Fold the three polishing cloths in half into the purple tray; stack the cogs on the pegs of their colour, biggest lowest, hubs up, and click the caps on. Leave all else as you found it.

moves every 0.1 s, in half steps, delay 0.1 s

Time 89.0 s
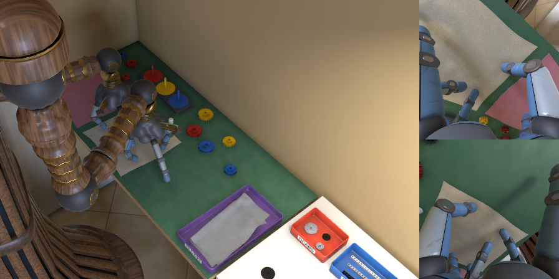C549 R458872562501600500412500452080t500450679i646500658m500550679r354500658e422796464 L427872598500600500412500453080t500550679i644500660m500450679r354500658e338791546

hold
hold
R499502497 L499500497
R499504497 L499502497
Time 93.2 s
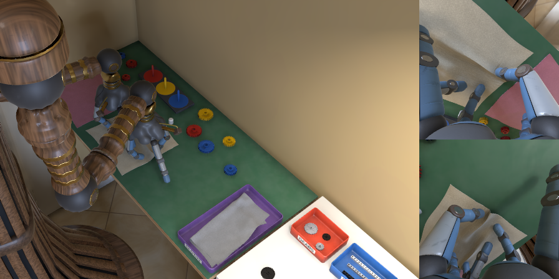C549 R458873562501600500412501452036t500472678i645500659m500527678r355500659e422796464 L427873598500600500412500453041t500533680i645500659m500472679r354500658e338791546

R501504498t500506500m500501500 Lt500497499m500504498
Rt500505500 Lt500492497i499500500m501510495r503500503
Rt500505500m500501500 Lt500488495i495500504m501516492r507500506
Rt500506499 Lt500488495i492500507m500516492r508500506
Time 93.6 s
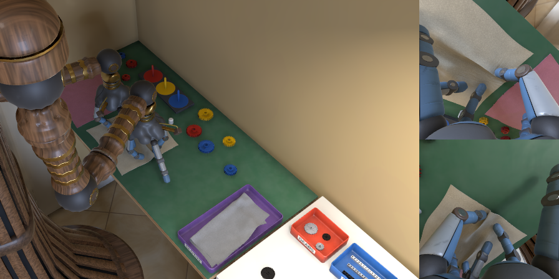C549 R458873562501600500412500452029t500478679i645500658m500527679r355500658e422796464 L427873598500600500412500453032t500530678i644500659m500478678r355500658e338791546

Rt500506499 Lt500492496i493500505r508500506
Rt500506499m500500501 Lt500505504i509500492m500492506r494500495
R499504497t500504500m500501500 Lt500505505m500491508
Rt500504500 Lt500503504m500493507
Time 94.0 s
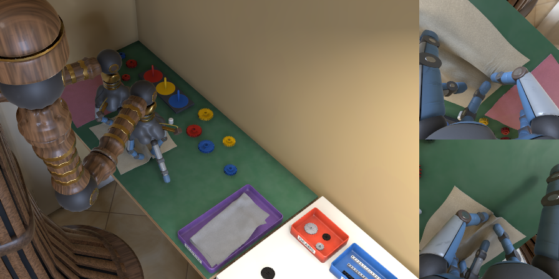C549 R458873562501600500412500452023t500485678i645500658m500527678r354500658e422796464 L427873598500600500412500453009t500520675i636500666m500491672r362500664e338791546

Rt500504500 Lt500498502m500501502
Rt500504500 Lt500497501m500503501
Rt500505500m500501501 Lt500496501m500504501
Rt500505500 Lt500495500m500504500
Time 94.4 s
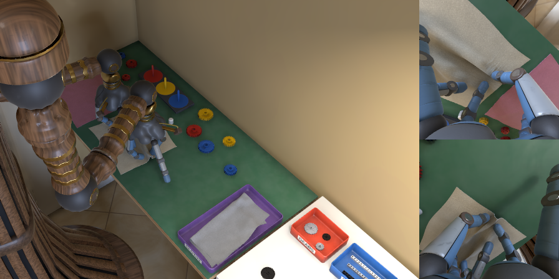C549 R458873562501600500412501452020t500489679i645500658m500528678r354500658e422796464 L427873598500600500412500453016t500521679i646500658m500486679r355500658e338791546

Rt500506499 Lt500495500m500505500
Rt500507500 Lt500494500m500499500
Rt500507499m500496499 Lt500494500
Rt500508495i498500502m500489496r502500502 Lt500494499m500499499
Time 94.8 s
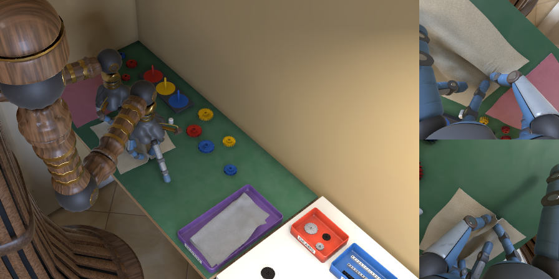C549 R458873562501600500412501452015t500494680i645500658m500529679r354500658e422796464 L428873598500600500412500453007t500515679i646500658m500489680r355500658e338791546

Rt500512491i494500505m500482492r506500505 Lt500494500
R497502496t500511492i491500507m500483492r508500507 Lt500494500
Ri492500507r508500507 Lt500494500
Ri492500506r508500506 Lt500493500
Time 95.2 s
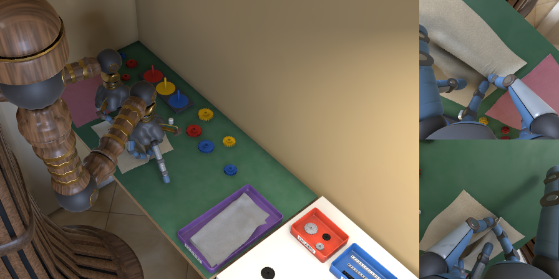C549 R458873562501600500412501452000t500501676i640500663m500520676r359500662e422796464 L427873598500600500412500453002t500509680i646500658m500487679r355500658e338791546

Ri492500506r508500506 Lt500493498i499500501m500506497r501500501
Ri492500505r507500505 Lt500490493i493500506m500513493r506500505
Ri493500505r506500504 Lt500486489m500519489r508500506
Ri494500503r502500501 Lt500488491i492500506r508500506
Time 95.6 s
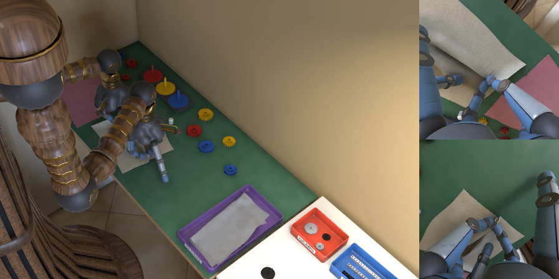C549 R458873561501600500412501452000t500501676i630500670m500520676r368500669e422796464 L427873598499600500412499453000t500504680i644500659m500489678r356500659e338791546

Ri496500502r502500501 Li492500506r508500506
Ri499500500r503500501 Li492500506r508500505
R499502497i496500502r504500502 Li492500505r508500505
R499504497i495500502r505500503 L498504499i492500505r508500505
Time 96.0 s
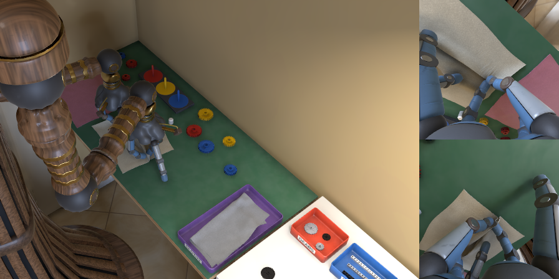C549 R458873562501600500412501452000t500501676i625500673m500521676r373500672e422796464 L427873598499600500412500453000t500505679i634500667m500491677r367500667e338791546

R499506497r506500503 Li492500505r508500505
Ri496500502 Li492500505r508500505
Ri496500502 Li491500505r509500504
Rr503500501 Li494500503r508500504
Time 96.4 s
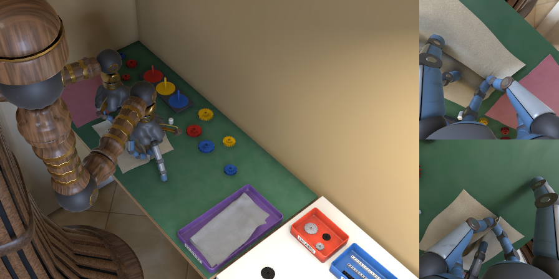C549 R458873562501600500412501452000t500501676i619500675m500521676r380500675e422796464 L427873598500600500412500453000t500504679i624500673m500491677r376500673e338791546

Ri497500501r503500501
Rr503500501 Li497500501
Rr502500501 Li497500501
hold
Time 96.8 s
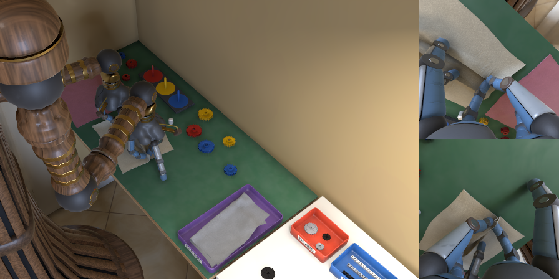C549 R458873562501600500412501452000t500501676i615500677m500521676r383500677e422796464 L427873598500600500412500453000t500504679i617500677m500491677r384500677e338791546

hold
hold
hold
hold
hold
hold
R501504498
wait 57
R501500498 L502498501
R501496498 L502492501501502498500t500488493m500515491
R500490500 L502488501501504498500t500499497i508500496m500505495r492500496
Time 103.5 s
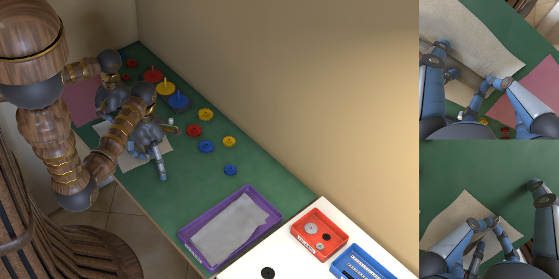C549 R458873561501600500412500452000t500501676i615500677m500521676r384500677e422796464 L427873598500600500412500453000t500505679i616500677m500491677r384500677e338791546

R498486499 L502486501500504500500t500517500i517500491m500485500r483500491
R497486496 L502484501500504500500t500531500i522500487m500473502r478500487
R498488495 L503486499500504500500i519500487m500471504r481500487
R499490497 L501488498t500518500i515500489r486500489
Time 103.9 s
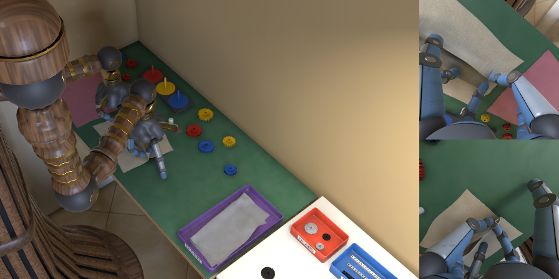C549 R458871562501600500412501452000t500501676i615500677m500521676r384500677e422796464 L428870599500600500410500456020t500520679i631500669m500480676r369500669e338791547

R500492500 L502490501500502500500t500507500m500492501r491500493
R500492500 L502492501500504500500
R499494497 L502494501500504500500
R499496497 L502496501502504501500
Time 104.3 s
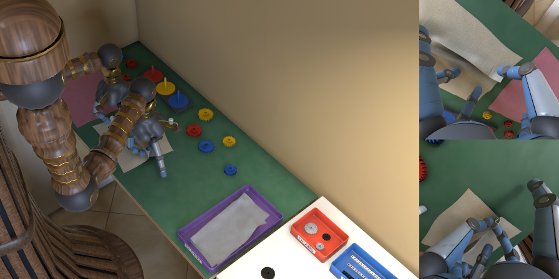C549 R458869562501600500412501452000t500501676i615500677m500521676r384500677e422796464 L428868599500600500409500458057t500538679i645500658m500462679r354500658e338791547

L502496501
R499498497 L502498501500502500500
L502498501500504500500
L501498498500504500500
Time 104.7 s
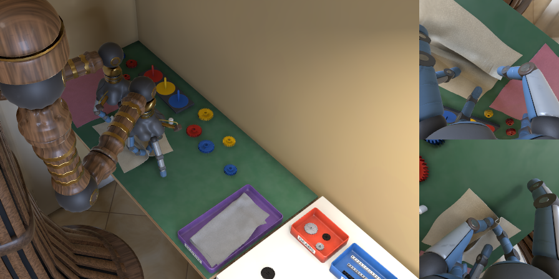C549 R458869562501600500412501452000t500501676i615500677m500521676r384500677e422796464 L429867600500600500408500460057t500538679i645500658m500462679r354500658e339791548

L501498498
L500500500500502500500
hold
hold
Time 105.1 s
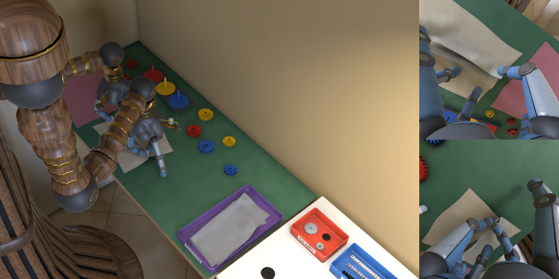C549 R458869562501600500412501452000t500501676i615500677m500521676r384500677e422796464 L429867600500600500407500462057t500538679i645500658m500462679r354500658e339791548

hold
hold
L498500495501498498500
L495500493501496498500
L491502491500496500500
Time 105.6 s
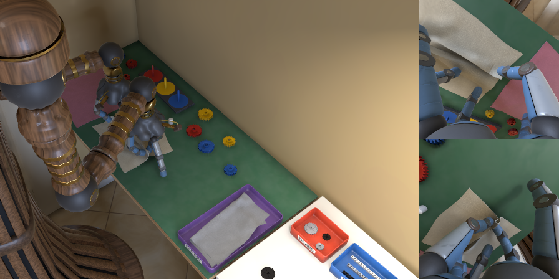C549 R458869562501600500412501452000t500501676i615500677m500521676r384500677e422796464 L429868600500600500408500461057t500538679i645500658m500462679r354500658e339791548

L489504490500494500500
L489506490500492500500
L489506490500494500500
L489506490500494500500
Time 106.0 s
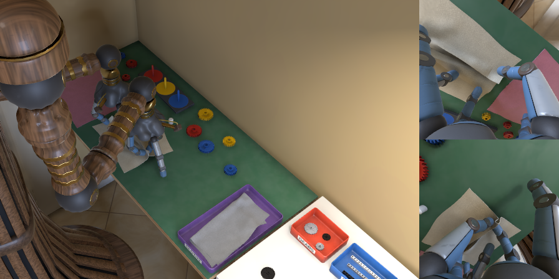C549 R458869562501600500412501452000t500501676i615500677m500521676r384500677e422796464 L427869598500600500410500457057t500538679i645500658m500462679r354500658e337791547

L491506491500494500500
L493508492500496500500
L496508494
L497506496500498500500
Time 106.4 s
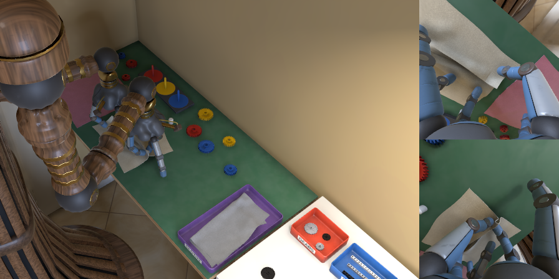C549 R458869562501600500412501452000t500501676i615500677m500521676r384500677e422796464 L425871597500600500411500454057t500538679i645500658m500462679r354500658e336790545

L499504497
L499502497
hold
hold
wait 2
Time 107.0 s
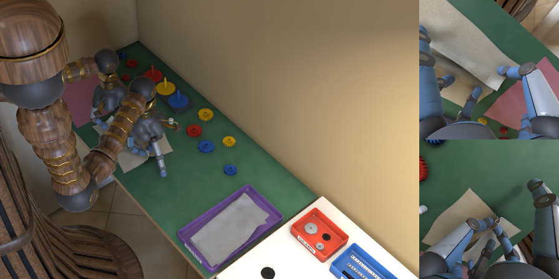C549 R458869562501600500412501452000t500501676i615500677m500521676r384500677e422796464 L425872597500600500412500453057t500538679i645500658m500462679r354500658e336790545

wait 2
L499500497
L499502497
hold
L498502499
L498502499
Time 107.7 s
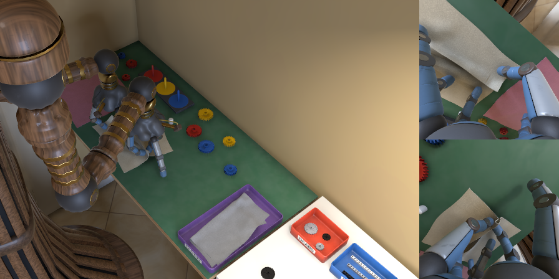C549 R458869562501600500412501452000t500501676i615500677m500521676r384500677e422796464 L425872597500600500412500453057t500538679i645500658m500462679r354500658e336790545

L499502497
L499502497
Lm500499500
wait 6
Lt500501500
hold
Lt500502501m500497501
L497500496t500504501m500496501
L495500496t500503501
L495500493t500507501m500492501
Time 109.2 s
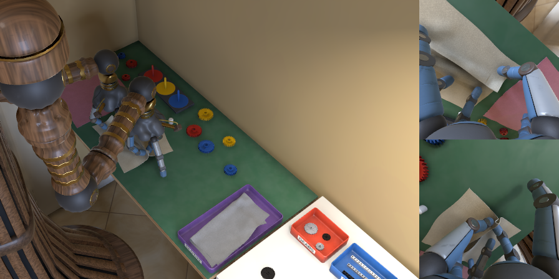C549 R458869562501600500412501452000t500501676i615500677m500521676r384500677e422796464 L425873597500600500412500453058t500539679i645500658m500461679r354500658e336790545

L495502493t500504501m500495501
L495502493t500509500m500490500
Lt500506500m501494500
L496502494t500511500m501489500
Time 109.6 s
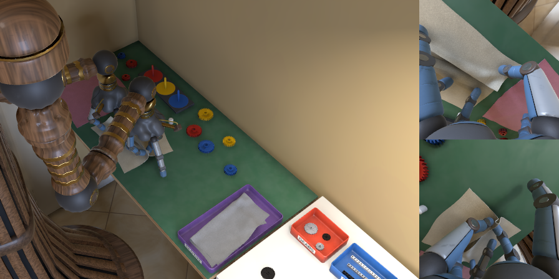C549 R458869562501600500412501452000t500501676i615500677m500521676r384500677e422796464 L424873596500600500412500453065t500542679i645500658m499457679r354500658e335789545

L495502493
L494500495t500511500m501488501
L495500496t500510500m501489501
L496502494t500509500m501489501
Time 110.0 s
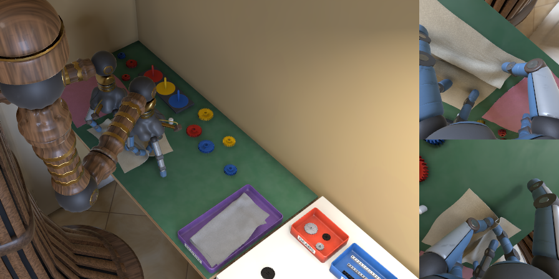C549 R458869562501600500412501452000t500501676i615500677m500521676r384500677e422796464 L423873595500600500412500453086t500553678i645500658m500448678r354500658e334789544

L496502494t500504500
L496502494m501497501
L495502496500500500500t500499500m501501500
L495502496t500494500i497500503m501509499r503500502
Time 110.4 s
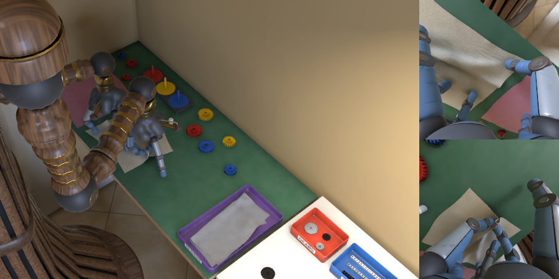C549 R458869561501600500412501452000t500501676i615500677m500521676r384500677e422796464 L422873594500600500412500453097t500560678i645500658m499443678r354500658e333789544

Lt500490498i493500506m501516497r507500506
Lt500488498i493500506m501519496r508500506
Lt500491498i492500506r508500506
Lt500496500i492500506m500504500r508500506
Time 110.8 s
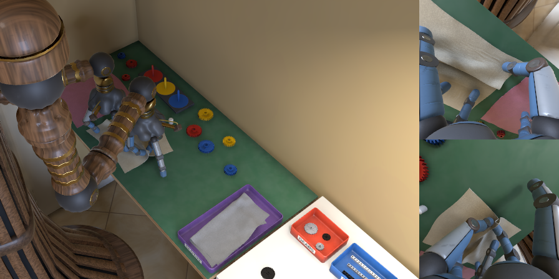C549 R458869562501600500412501452000t500501676i615500677m500521676r384500677e422796464 L422873594500600500412500453075t500551677i640500663m500456676r360500662e332788543

Lt500499501i492500506m500499502r508500505
Lt500501502i492500505m500497503r508500505
Li497500502m500497502r508500505
Li501500499r502500501
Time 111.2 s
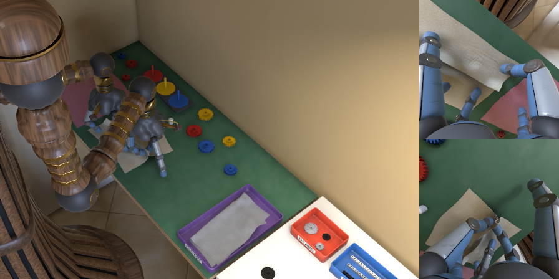C549 R458869562501600500412501452000t500501676i615500677m500521676r384500677e422796464 L422873594500600500412500453068t500547677i631500670m500459677r370500669e332788543

Lr496500498
Li503500497m500497501r494500496
Lt500509501i506500495m500489502r491500494
L499500497t500519501i511500491m500477502r488500491
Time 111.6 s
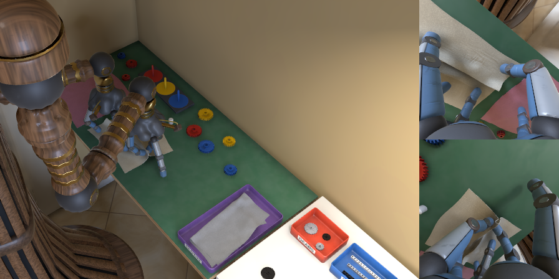C549 R458869561501600500412501452000t500501676i615500677m500521676r384500677e422796464 L422873594500600500412500453068t500547678i631500669m500459677r369500669e332788543

Lt500523501i511500491m500471502r488500491
Lt500520500i508500494m500472501r491500493
Lt500514500m500475501r495500496
Lt500511500i502500499m500479500
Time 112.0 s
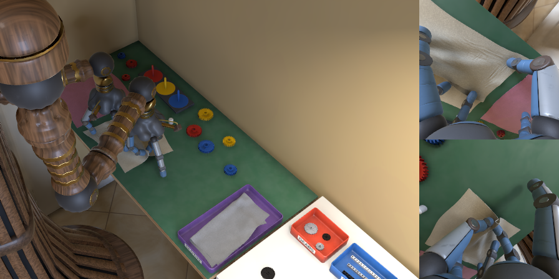C549 R458869561501600500412501452000t500501676i615500677m500521676r384500677e422796464 L422873594500600500412500453108t500567679i643500660m500439678r356500659e332788543

Li502500499m500482500
Lm500484500
Lt500504500m500488500
Lt500495500i498500501m500506500r502500501
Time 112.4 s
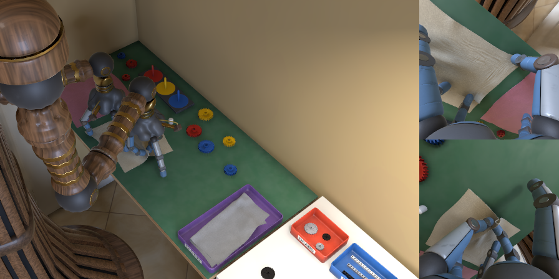C549 R458869561501600500412501452000t500501676i615500677m500521676r384500677e422796464 L422873594500600500412500453129t500577679i646500658m500427678r354500657e332788543

Lt500489500i495500504m500516500r505500505
Lt500484499i493500506m500522498r508500506
Lt500486499i492500506m500520498r508500506
Lt500490499i492500506r508500506
